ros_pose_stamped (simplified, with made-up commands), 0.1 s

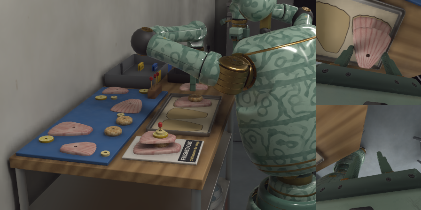R 450 -301 147, 0 0 -100, 20 -98 0, 44. L 431 33 81, 0 0 -100, 49 -87 0, 74. Base. Camera -657 1432 601, 64 -70 -32, -74 -67 -1
right_pose: {position: {x: 0.4502, y: -0.3009, z: 0.1466}, orientation: {x: -0.995, y: -0.099, z: 0.000, w: 0.001}}
right_gripper: {position: 0.0443}
left_pose: {position: {x: 0.4308, y: 0.0335, z: 0.0808}, orientation: {x: -0.967, y: -0.254, z: -0.001, w: 0.000}}
left_gripper: {position: 0.0743}
base: {forward: 0.0000, left: 0.0000, turn_left: 0.000}

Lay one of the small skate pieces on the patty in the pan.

right_pose: {position: {x: 0.4502, y: -0.3007, z: 0.1465}, orientation: {x: -0.995, y: -0.099, z: 0.000, w: 0.001}}
left_pose: {position: {x: 0.4305, y: 0.0331, z: 0.0602}, orientation: {x: -0.967, y: -0.254, z: -0.001, w: 0.001}}
left_gripper: {position: 0.0720}
base: {forward: -0.0001, left: 0.0000, turn_left: 0.000}
